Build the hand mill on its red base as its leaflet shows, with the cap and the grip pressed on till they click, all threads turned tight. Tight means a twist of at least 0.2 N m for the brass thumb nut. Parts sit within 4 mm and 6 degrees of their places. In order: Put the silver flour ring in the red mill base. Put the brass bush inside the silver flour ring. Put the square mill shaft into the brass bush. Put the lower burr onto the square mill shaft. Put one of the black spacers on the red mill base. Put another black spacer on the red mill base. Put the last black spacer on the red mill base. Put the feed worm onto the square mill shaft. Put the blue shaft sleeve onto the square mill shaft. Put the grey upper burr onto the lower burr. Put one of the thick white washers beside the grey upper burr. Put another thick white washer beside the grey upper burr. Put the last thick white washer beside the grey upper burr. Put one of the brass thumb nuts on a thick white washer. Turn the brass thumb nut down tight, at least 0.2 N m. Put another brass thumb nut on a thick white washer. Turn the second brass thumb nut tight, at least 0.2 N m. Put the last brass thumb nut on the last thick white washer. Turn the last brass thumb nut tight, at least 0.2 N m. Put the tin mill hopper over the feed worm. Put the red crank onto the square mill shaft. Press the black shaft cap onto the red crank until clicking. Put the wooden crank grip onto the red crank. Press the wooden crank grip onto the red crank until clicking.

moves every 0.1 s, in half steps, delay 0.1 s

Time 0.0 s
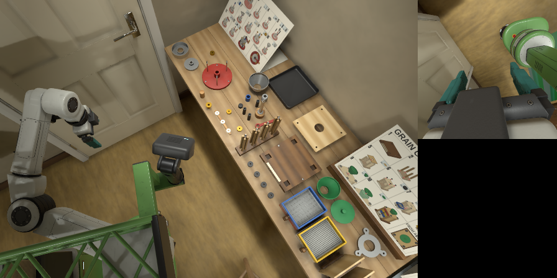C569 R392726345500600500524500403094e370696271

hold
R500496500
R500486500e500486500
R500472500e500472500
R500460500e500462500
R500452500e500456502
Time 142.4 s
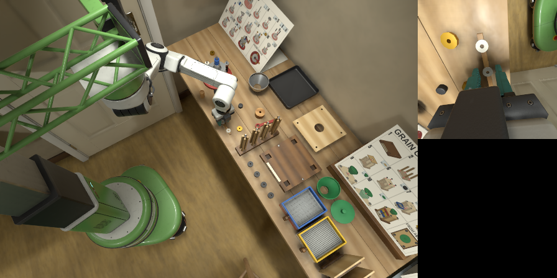C569 R510800391500600500413499450034e440726431

hold
R500500500502500500466
hold
hold
hold
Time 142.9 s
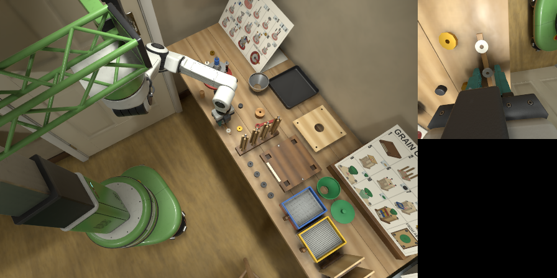C569 R510800391500600500413500450021e440726431

hold
hold
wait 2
R500472500
R502444500
R500424500
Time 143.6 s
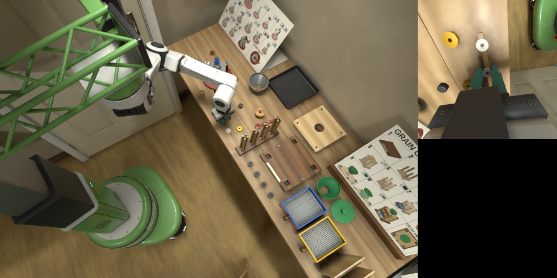C569 R511793391500600500413500450021e440724433

R500416504
R502414516
R504420534498496500500
R506438566498480500500
R505458598500462500500e466468514
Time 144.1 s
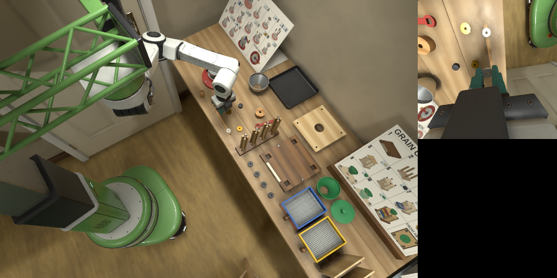C569 R511774399500600500417500445021e438714438

R507480618500454500500
R509494624500454500500
R509498628502456500500
R509500628502456500500
R509500628502456500500
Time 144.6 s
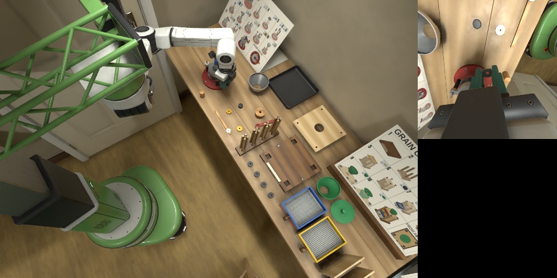C569 R514771431500600499446499416021e431710439

R509500626502458500500e510486506
R509500626502458500500e518482508
R509502618502460500500e522486506
R506516586502470500500e522498502
R504526550502484500500
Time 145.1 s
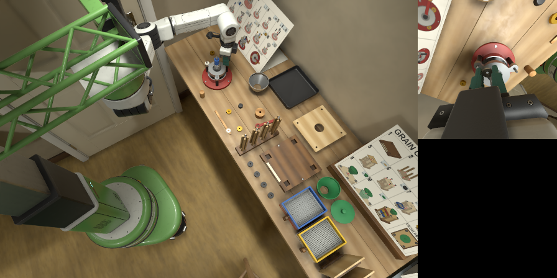C569 R516772462499600499479499402021e436707441

R504522522502494498500
hold
hold
hold
hold
R500504498
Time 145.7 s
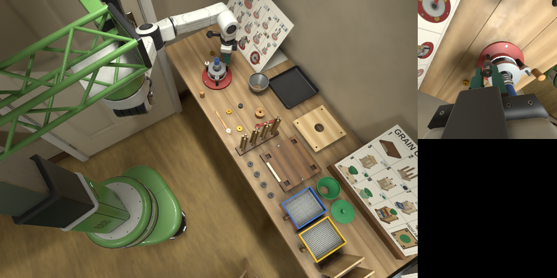C569 R516775465500600500482500402021e437709440

R500506498
R498508498
R498508500
R500510500
R500510500
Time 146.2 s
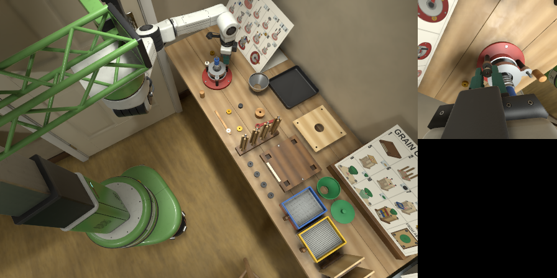C569 R516778465500600500482500402021e437710440

R500506500
hold
hold
R500506498
R500514498
R500516500
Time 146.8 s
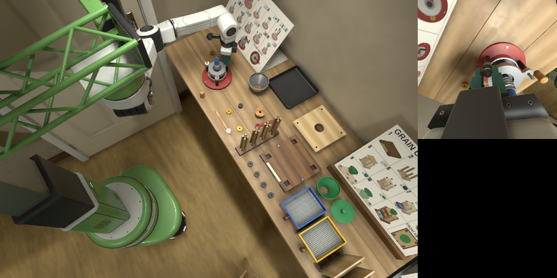C569 R516779465500600500482500402021e438711439

R500514500
R500508500
hold
hold
R500500500500498500513
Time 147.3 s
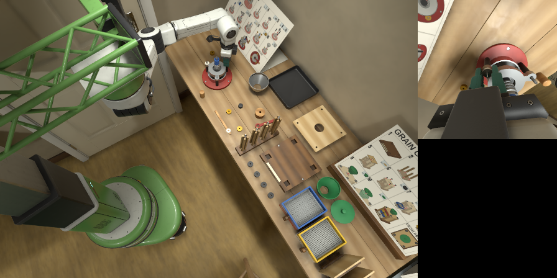C569 R516782465500600500482500402021e438712439

hold
hold
hold
hold
hold
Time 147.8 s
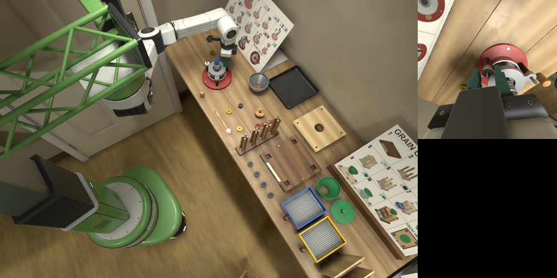C569 R516782465500600500483500401034e438712439

hold
hold
R500474500
R500450492500502500500
R500452458500514500500e486478508
R502472418500524500500e482490504
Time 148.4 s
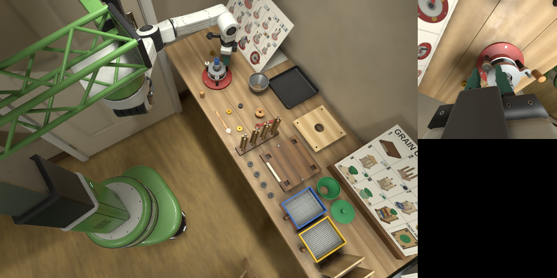C569 R516775461500600500479500402034e436709440

R501486392500532502500
R501496380500534502500
R503500376498536500500
R503500374498536500500
R503500376498536500500e518508496
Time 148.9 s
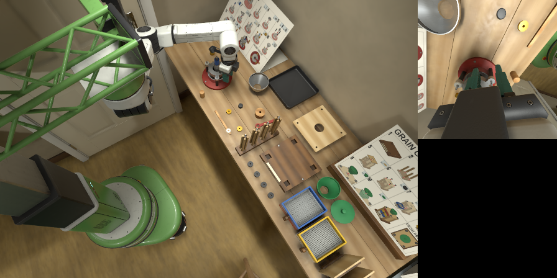C569 R517773430500600500450500414034e434712439

R503500376498536500500
R501500376500536500500
R501500376500536502500
R503502378498536502500
R503510382498536500500
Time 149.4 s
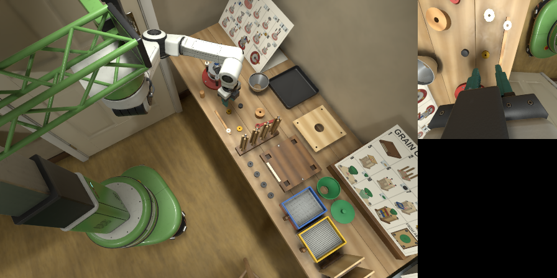C569 R517773397500600500424500435034e445715437

R503530398500532500500
R500552420500526500500
R500570450e522532480
R500578476498504500500
R500570492
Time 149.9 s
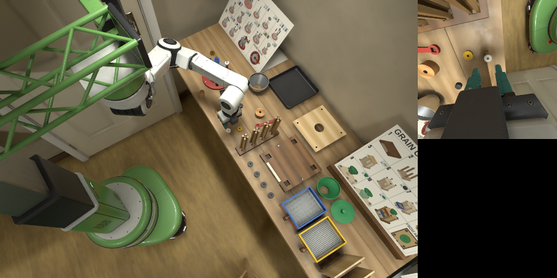C569 R517788379500600500413500450034e454723432

R500552498
R500528500
hold
R500500500
hold
R500500500
R500510500
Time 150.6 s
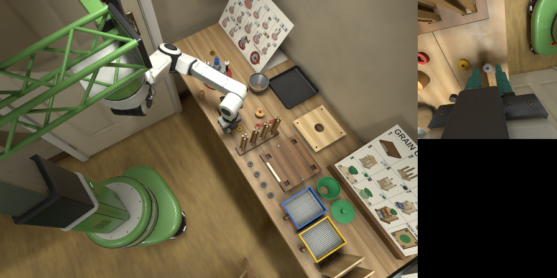C569 R517795379500600500413500450034e453726430

R500520500
R500522500
R500520500
R500512500
hold
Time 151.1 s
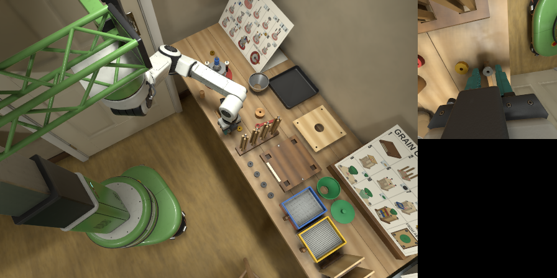C569 R517800379500600500413499450034e453728429

hold
R500500500502500500466
hold
hold
hold
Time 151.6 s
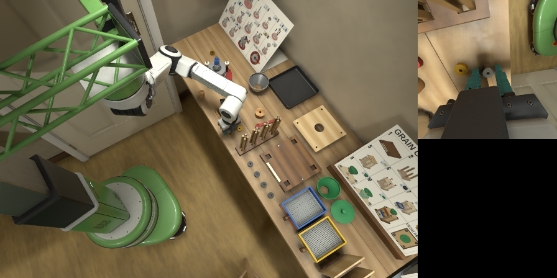C569 R517800379500600500413500450031e453728429

hold
hold
hold
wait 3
R500476500
R500450500
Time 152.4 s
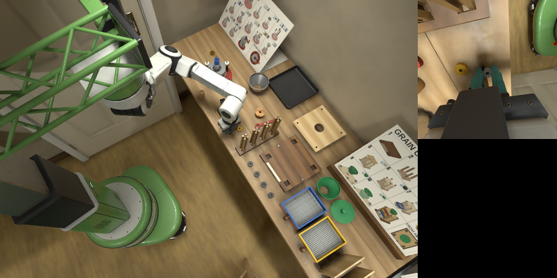C569 R517800379500600500413500450021e453727429

R498430500
R498420502
R498418510
R496422524
R490434550498496500500
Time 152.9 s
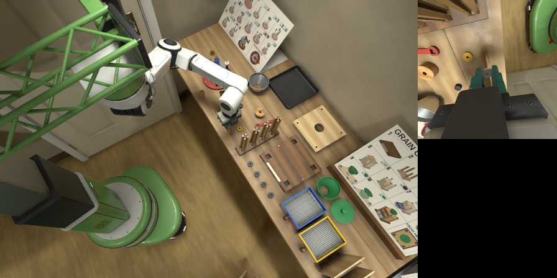C569 R517780380500600501413500450021e454719434

R482450578500492500500
R477472598500492500500
R475490610500492500500
R475498616500490500500e424468512
R475498616500490500500
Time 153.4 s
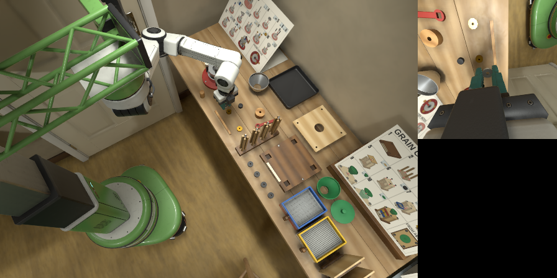C569 R512771404500600500417500445021e435710440

R473500616502490500500
R473500616502492500500
R475500614500492500500
R477502604500492500500
R482514574502494500500
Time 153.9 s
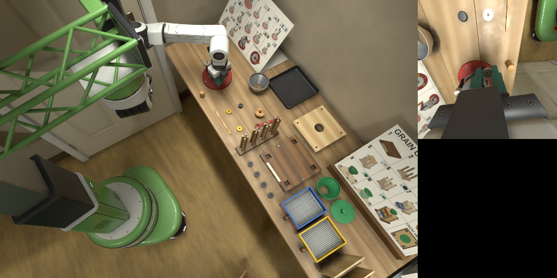C569 R505771435500600500422500438021e422705440

R490526542502496500500
R496522518
hold
hold
hold
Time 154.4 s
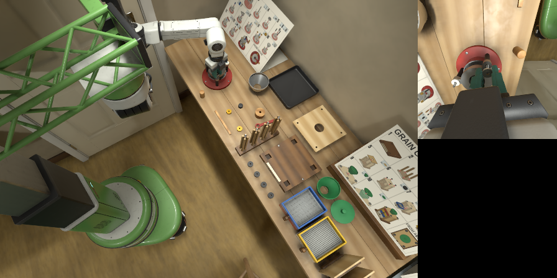C569 R503775443500600500423500436021e421706439

hold
R502502498
R502506498
R502508500
R500508500e502498502
R500510500
R500510500
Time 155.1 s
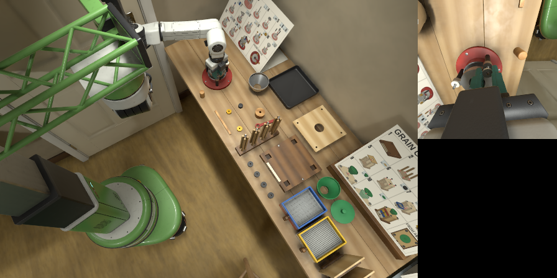C569 R503777443500600500423500436021e422707439

hold
R500504500
hold
hold
R500506500
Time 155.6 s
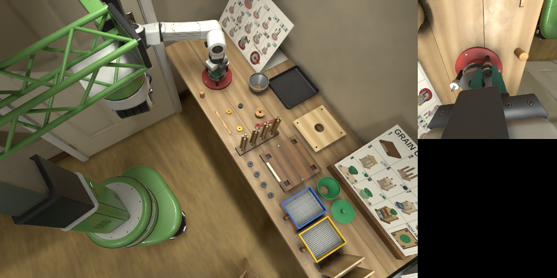C569 R503779443500600500423500436021e422707439

R500514500
R500516500
R500514500
hold
hold
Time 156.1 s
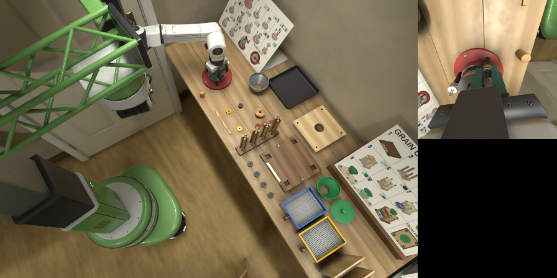C569 R503782443500600500423500436021e422709438

hold
R500500500500500500513
hold
hold
hold
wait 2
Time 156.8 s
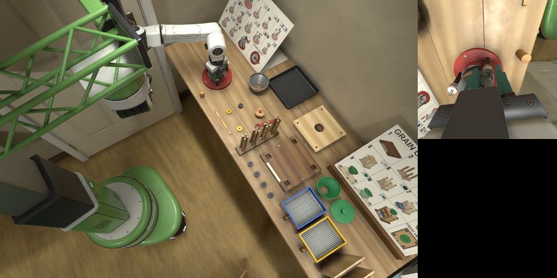C569 R503782443500600500423500436034e422709438

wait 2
R500472498
R502448490500494500505
R514452464500464500500
R526474432500430500500
R534490414500410500500
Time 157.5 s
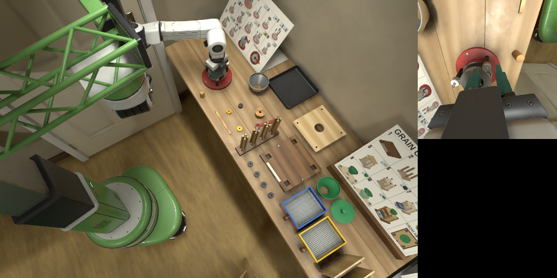C569 R506773435500600500442500418039e424709439

R536496408500402500500
R534502408500398500500
R534508410500398500500
R530522420500406500500
R526538432500420500500e534560462
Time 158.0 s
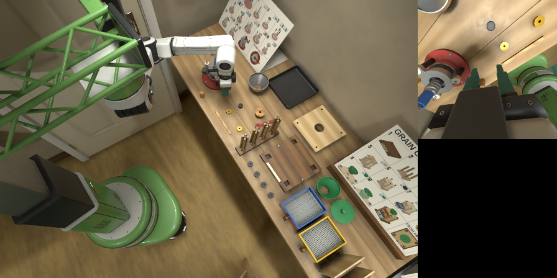C569 R515774414500600500521500402039e435726431

R518558452500448500500e520544470
R510576470e508534474
R504576486500496500500e498528478
R502562494e494520482
R500538500
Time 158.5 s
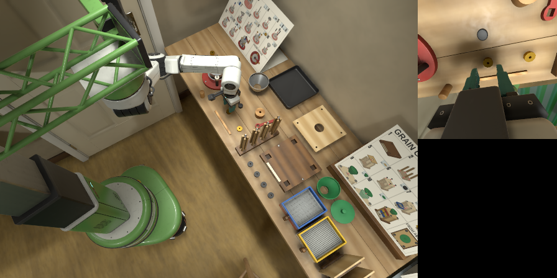C569 R518791405500600500550501413039e438735425

R500516500
hold
hold
R498510500
R498522500
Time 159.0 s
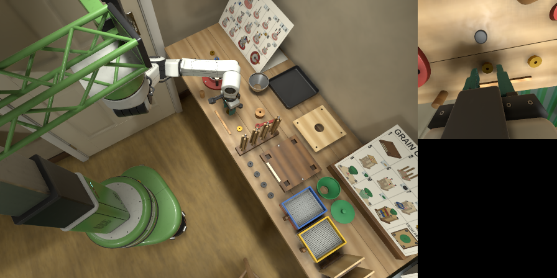C569 R518795405500600500550500413039e438736424

R500526500
R500522500
R500512498
R500504498
hold
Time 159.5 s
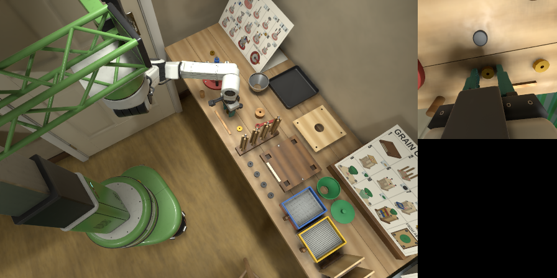C569 R518800405500600500550500413039e437737422

R498500500500500500461
hold
hold
hold
hold
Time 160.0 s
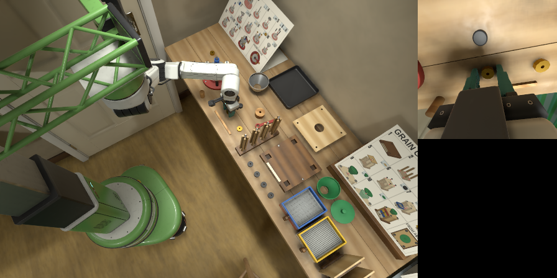C569 R518801405500600500550500413029e437737422

hold
hold
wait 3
R500472500
R500444500
R502422500
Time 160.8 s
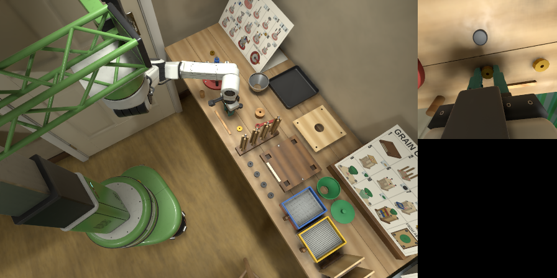C569 R518797405500600500550500413026e437736424

R502412502
R500410512e510460534
R498416524498494500500e508438546
R498434540498462500500e500442540
R498454552500428500500e494458526
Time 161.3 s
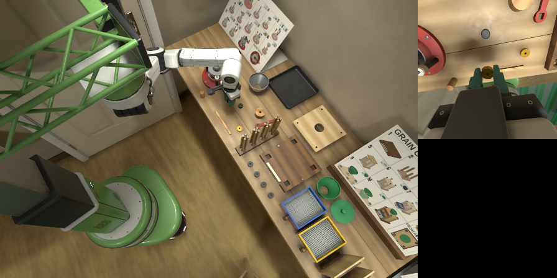C569 R518774408500600500554500416026e439724433

R498474566500406500500e486480512
R498484578500396500500e484480510
R498494588500392500500e484492504
R498498592502390500500e488506496
R498500592502390500500e494514492
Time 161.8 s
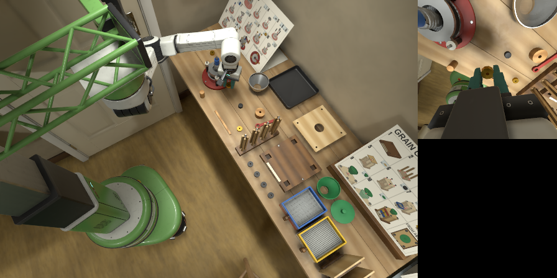C569 R517769428500600500600500491026e435721434

R498500592502392500500e500512492
R498500592500392500500e506510494
R498500592502392500500e512506496
R496500592502392500500e516502500
R496502586502398500500e518500500
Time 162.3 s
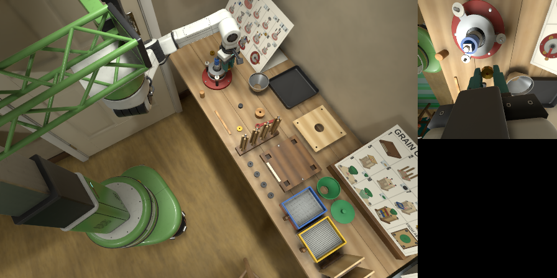C569 R517769453500600499561501580026e438723433

R498514560502428500500e516504498
R500526534502460500500e510508496
R500520514502484500500
hold
hold
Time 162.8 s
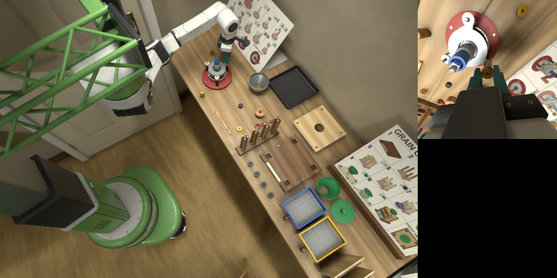C569 R516773465500600500518500598026e440724433

hold
hold
R502502500
R502506500
R500510500
R500510498
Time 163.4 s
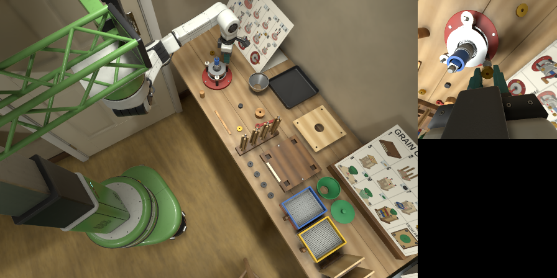C569 R516774465500600500518500598026e440724432

R500510500
R500510500
hold
hold
hold
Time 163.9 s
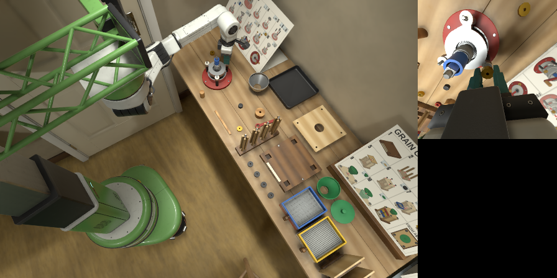C569 R516777465499600500518500598026e441725432

R500506500
R500512500
R500512500
hold
hold
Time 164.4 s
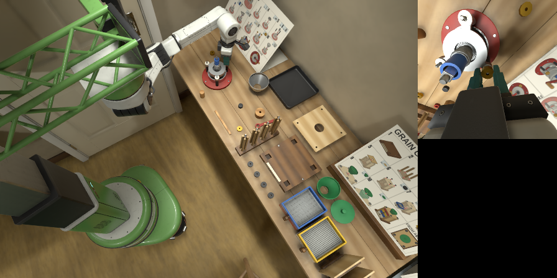C569 R516779465499600500518500598026e441726431

R502500500500544498500
R502500500500588498500e492480512
R502500500500606500500
R502500500500608500500
R502500500500610498500e494474516
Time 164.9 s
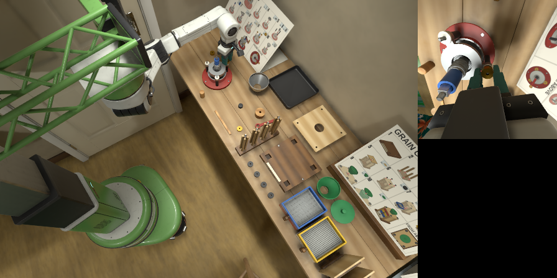C569 R516779465500600500577500564026e439722434

R502500502500610498500
R502500502500610500500
R502500502500610500500e498476512
R502500502500610498500
R502500502502610498500
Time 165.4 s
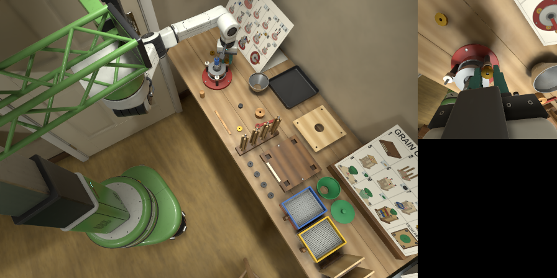C569 R516779464499600499595500469026e438715437

R502500502502610498500e498478510
R504500500500610498500
R504500500500610500500
R504500500500610500500e504478510
R504500500500610498500
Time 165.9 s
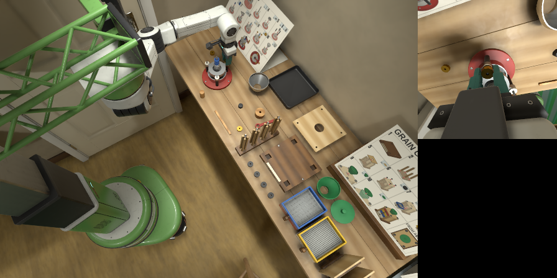C569 R516779465499600500525500403026e438710440

R502500500500610498500
R502500500500610498500e500480508
R502500500500610498500
R502500500500610500500
R502500500500608500500
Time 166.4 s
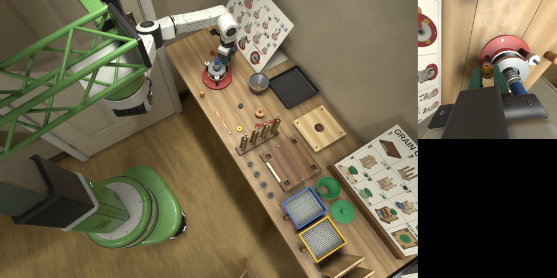C569 R516779465500600500432500427026e438706441

R502500498500608498500e502484506
R502500498500610500500
R502500498500610500500
R502500498498608500500
R502500498498608500500e502486504
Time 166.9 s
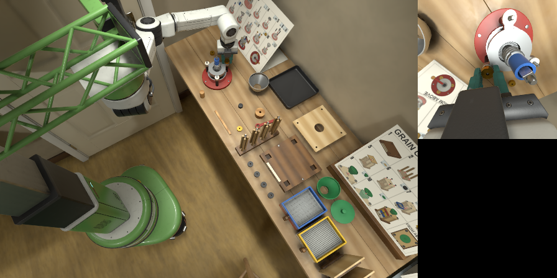C569 R516779465500600500402500518026e439702442

R500500498500608500510
R500500498500608500509
R500500498498594500500
R500500498498518500500e504494502
R500500500500436500500
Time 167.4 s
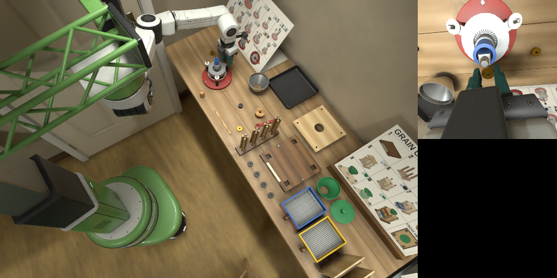C569 R516779464500600500439500579036e439700443

R500498502500396500500
R498500500500390500500
R498500500500388500500e498508498
R500500500500388500500
R500498500502388500500
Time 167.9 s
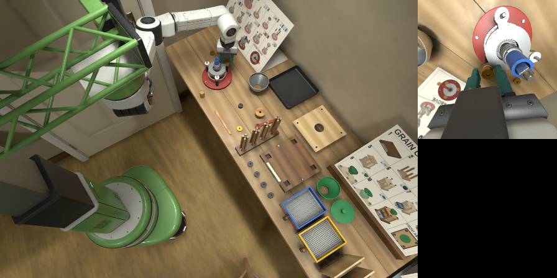C569 R516779465500600500400500492035e438703442

R500498500502388500500
R500498500500388500500e500512496
R500500500500388500500
R500500500500390500500
R500500498500390500500e500516494
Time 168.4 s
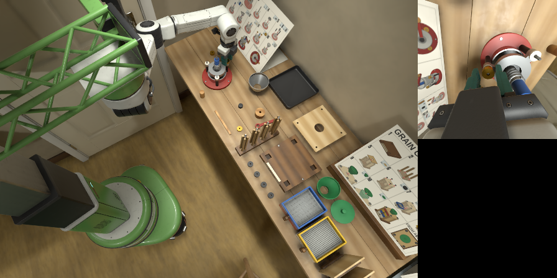C569 R516779465500600500456500410035e438707441

R500500500500388500500
R500500498500388500500e500514494
R500500498500388500500
R500498500500388500500
R500500500500388500500e502518492
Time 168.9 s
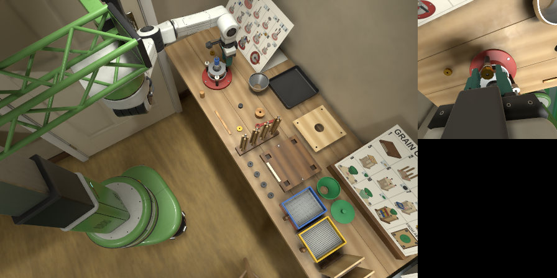C569 R516779465500600500555500416035e438712439

R500500500500390500500
R500498498500390500500
R500498498500388500500e502520492
R500500500500388500500
R500500500500388500500
